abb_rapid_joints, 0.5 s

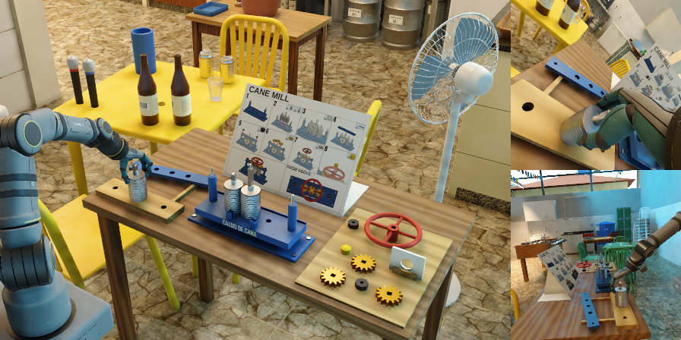R joints -50 27 -32 99 -16 28 50, 547 159 84, 0 0 -100, 98 -21 0, 47, tips 13 10 105, 17 69 105, 3 69 105. Torso joints 473. Base. Camera -473 -908 985, 72 46 -52, 54 -84 0
MoveAbsJ [-49.9,27.2,-31.8,98.8,-16.2,28.1,49.5], vmax, fine, tool0;
g_MoveTo 46.7;
Set_thumb [13.1,9.6,104.5];
Set_index [16.9,68.9,105.2];
Set_middle [3.2,68.9,105.1];
Set_torso [473.4];
Set_base [0.0,0.0,0.0];

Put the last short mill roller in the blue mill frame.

MoveAbsJ [-48.2,21.2,-30.0,91.7,-14.9,39.2,42.7], vmax, fine, tool0;
g_MoveTo 31.7;
Set_thumb [15.9,45.9,93.5];
Set_index [16.6,44.2,99.4];
Set_middle [3.7,54.3,101.3];
Set_base [0.1,0.0,0.0];
